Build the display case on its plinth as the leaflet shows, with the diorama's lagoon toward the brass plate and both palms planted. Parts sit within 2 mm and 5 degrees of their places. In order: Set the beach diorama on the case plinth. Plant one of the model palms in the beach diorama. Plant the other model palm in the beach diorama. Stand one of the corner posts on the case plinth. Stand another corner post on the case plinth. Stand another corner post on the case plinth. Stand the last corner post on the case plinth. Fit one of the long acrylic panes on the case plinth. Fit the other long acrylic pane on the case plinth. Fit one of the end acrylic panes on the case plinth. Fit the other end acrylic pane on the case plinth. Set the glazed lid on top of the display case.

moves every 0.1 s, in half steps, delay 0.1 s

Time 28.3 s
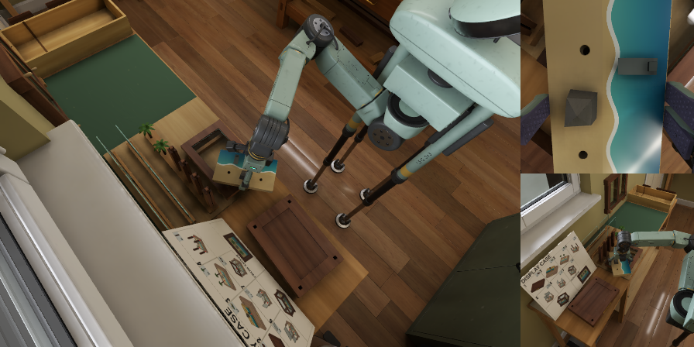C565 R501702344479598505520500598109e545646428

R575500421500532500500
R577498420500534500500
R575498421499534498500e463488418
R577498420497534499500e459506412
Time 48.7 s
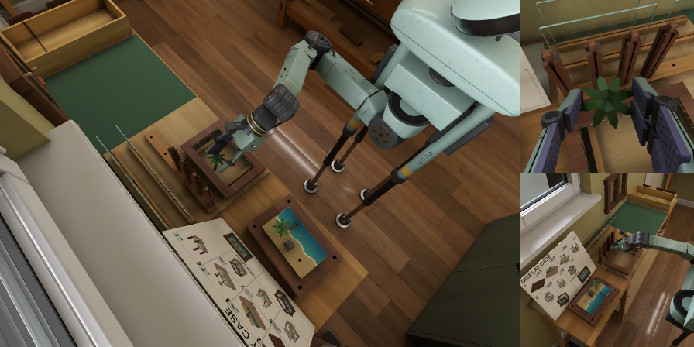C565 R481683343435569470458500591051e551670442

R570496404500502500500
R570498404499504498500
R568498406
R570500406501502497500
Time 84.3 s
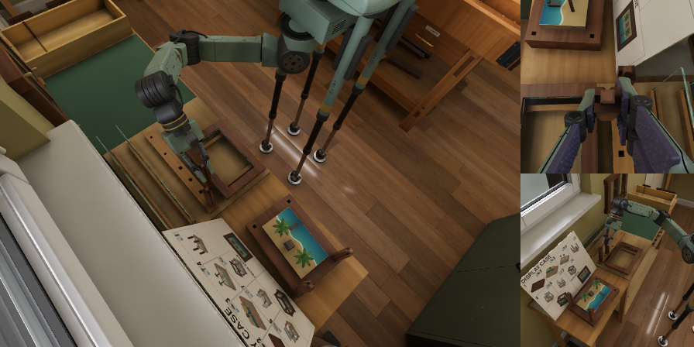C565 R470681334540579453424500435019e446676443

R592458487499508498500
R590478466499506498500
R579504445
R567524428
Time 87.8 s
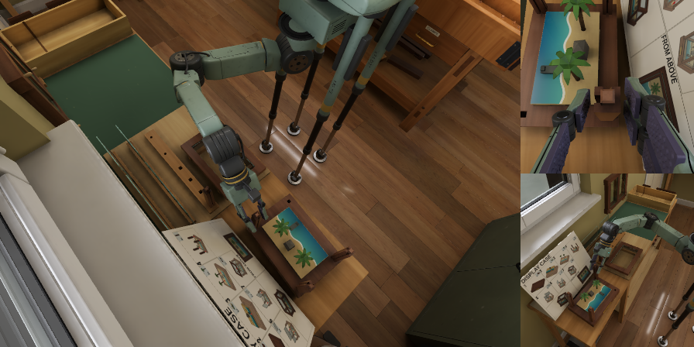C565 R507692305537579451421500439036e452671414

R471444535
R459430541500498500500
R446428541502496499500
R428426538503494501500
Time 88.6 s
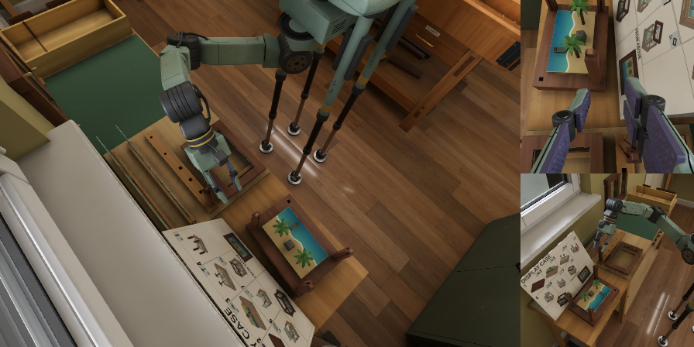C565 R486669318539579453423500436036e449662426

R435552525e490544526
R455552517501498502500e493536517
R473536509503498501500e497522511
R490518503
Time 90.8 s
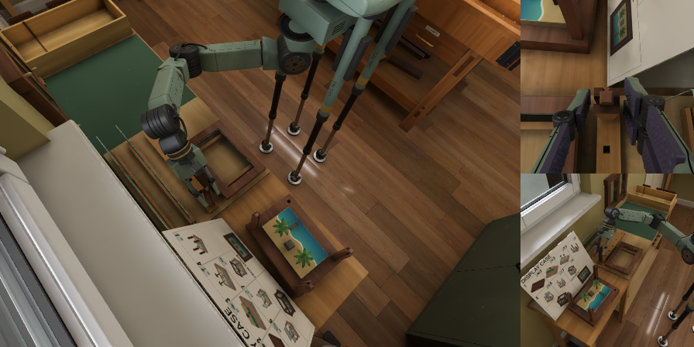C565 R473694322541580456426500433034e447680433

hold
hold
hold
hold
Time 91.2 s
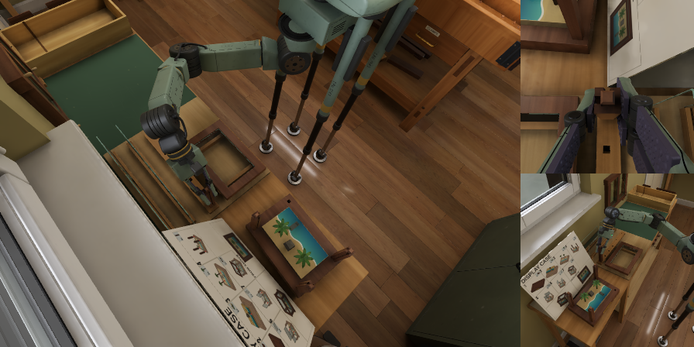C565 R472694322541580456426500433019e447680433

hold
R500496500
R503472501500502500500
R509446501500506500500
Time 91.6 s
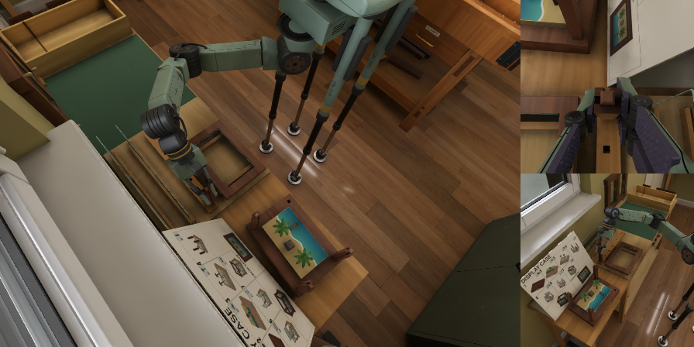C565 R473693322541580456426500433019e447679433

R523430501500518500500
R540428502500530500500
R551434502500538500500
R553440502500538500500
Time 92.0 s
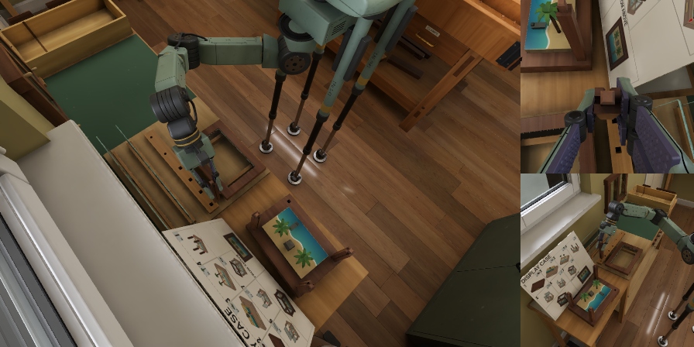C565 R477681323535580451418500442019e447671434

R551448502500538500500
R551456502500540500500
R551466502497540499500e511442501
R553474502497540499500
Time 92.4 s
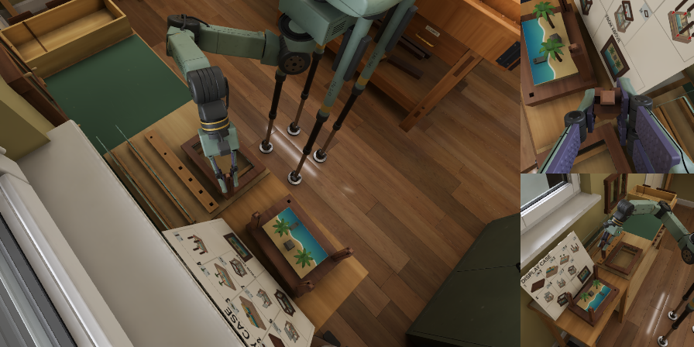C565 R488670323519580443405500468019e449657436

R551488502499538498500
R552502504502538499500
R552518504502540499500e523452474
R554530504500540500500e517480455
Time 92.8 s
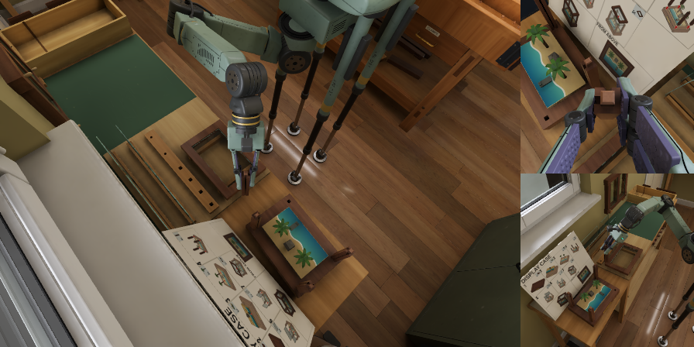C565 R500667324500580440400500500019e452644434

R551538502499540498500e512506435
R551540502499542498500e518502425
R551536502500540500500e524500419
R554534504500540500500e533492415
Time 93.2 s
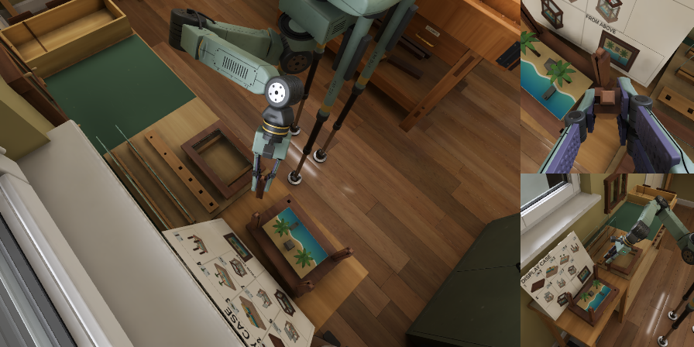C565 R511675324483580442404500529019e456642422

R552532504500540500500e542488417
R552528504500540500500e547498411
R552524504500540500500e553498411
R554524504502540499500
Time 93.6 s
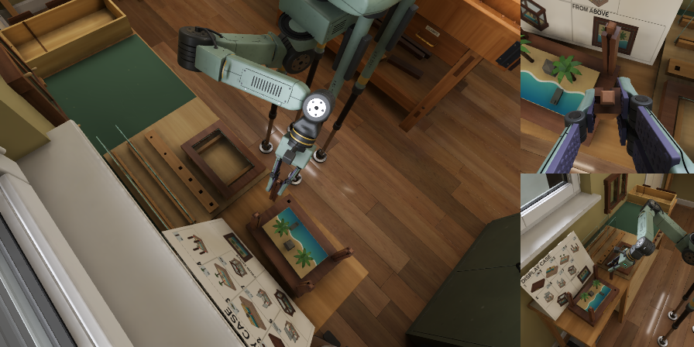C565 R521680325469579448414500552019e464641404

R552522504500538500500
R546518506500536500500
R535514505499528498500
R524508503499518498500
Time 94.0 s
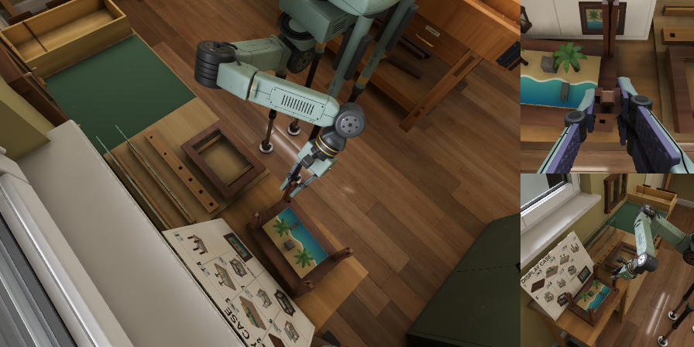C565 R533685326454579460434500575019e477637389

R513504500500510500500
hold
hold
hold
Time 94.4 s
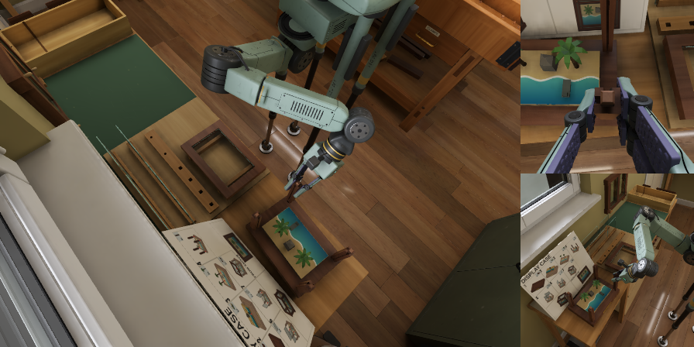C565 R535686326452580463439500579019e482637385

R500504500
R502508499
R502510499501500502500
R502510499
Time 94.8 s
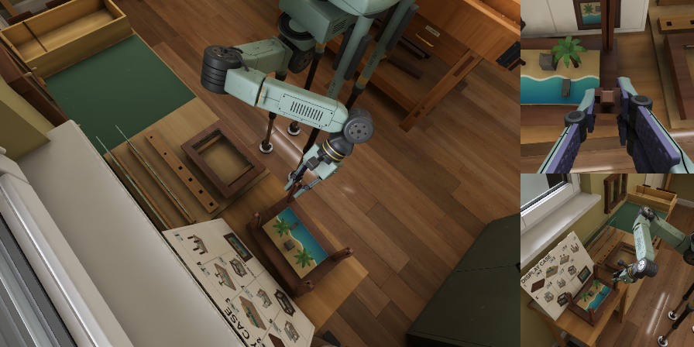C565 R535687326452580463439500579019e482637384

R502512499
R500512500
R500512500
R500514500
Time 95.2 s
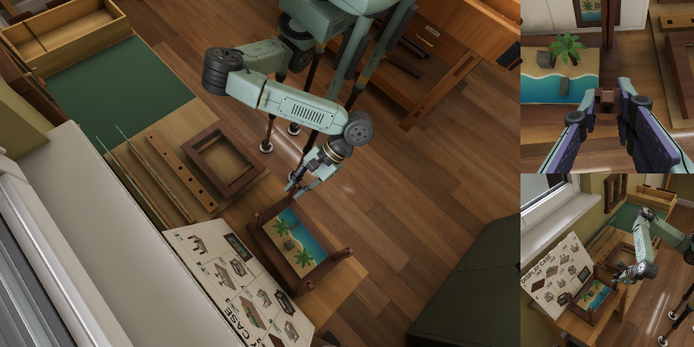C565 R535690326451579463439499579019e482638384

R500512500
R500510500
hold
hold
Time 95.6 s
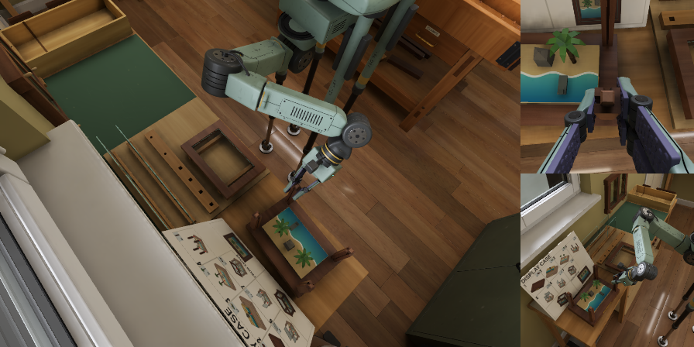C565 R535692326451579463439499579019e482639383

R500500500
hold
hold
hold
R500500500500500500527
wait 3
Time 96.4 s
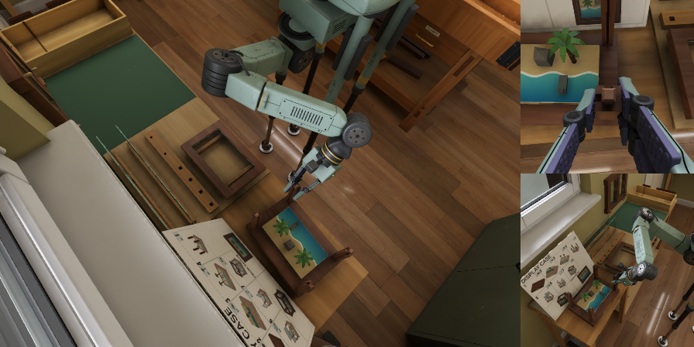C565 R535692326451579463439499579024e482639383

hold
hold
R505494503
R519472513
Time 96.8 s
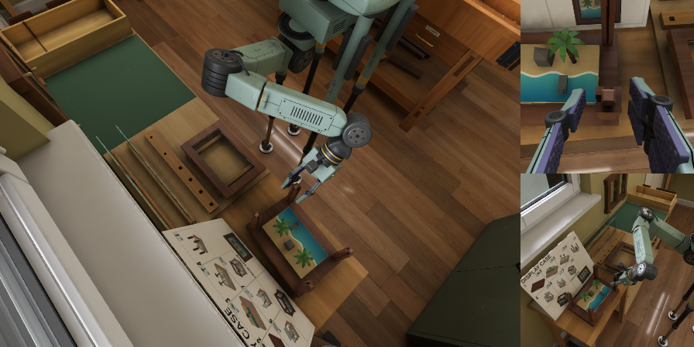C565 R535692326451579463439499579046e482639383

R530450522
R528442527502498499500
R511444526501492497500
R476442523503480497500
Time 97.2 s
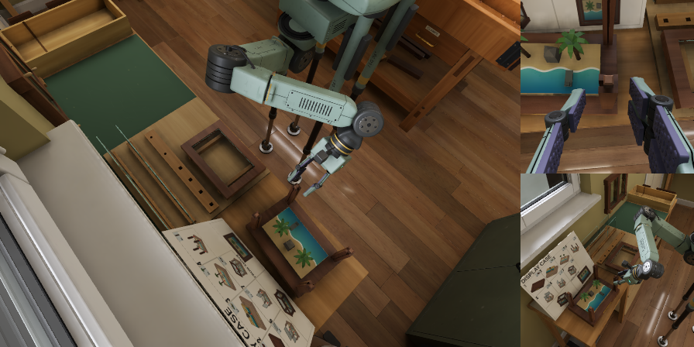C565 R540683330452579463438499579046e485634384

R446442522503468497500
R428446519505464496500e414524578
R422452519505462496500e415540580
R420462520505462496500e422540589
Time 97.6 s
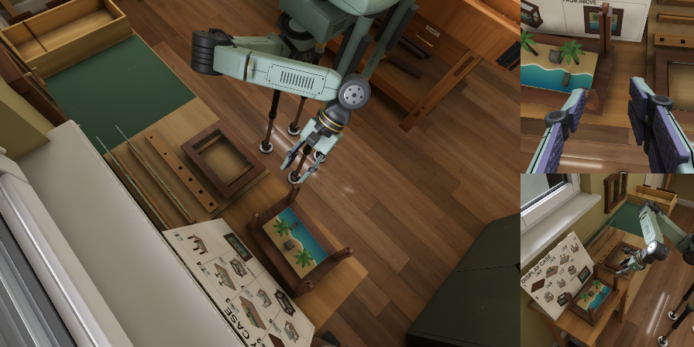C565 R531671335462582456424499565046e472634396

R418470520505460496500e429530605
R421480522506460498500e440538600
R418492520506460498500e448554591
R416506521506460498500e456552596
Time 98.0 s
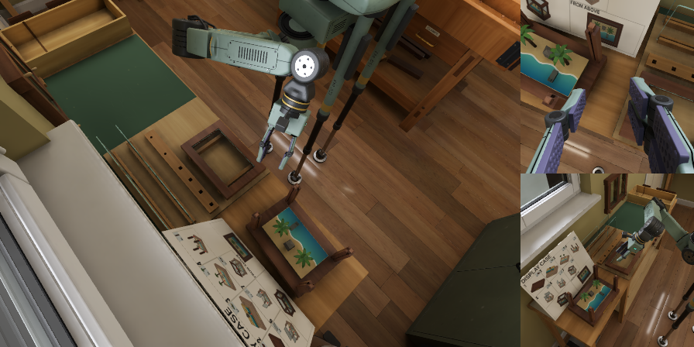C565 R515664339478584451409500541046e457643416

R416522521506462498500e462560590
R415540523506462500500e467582578
R415554523506460500500e476596562
R411562523507460502500
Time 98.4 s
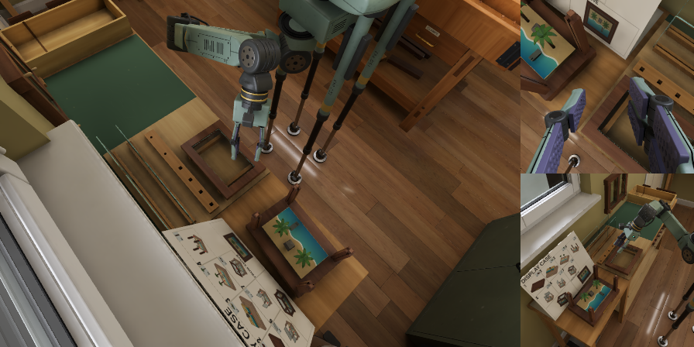C565 R499667343492586450401500517046e449657435

R409560523507460502500
R409556525507462502500
R409552525507462502500
R407548526507460502500
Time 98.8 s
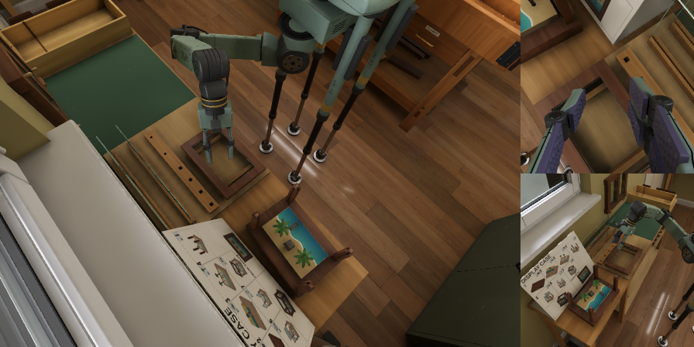C565 R480679348506588453401500488046e446676448

R407546526507460502500
R406544527508460504500e503506528
R404540527506460504500e501480529
R407534526504464505500e500468525
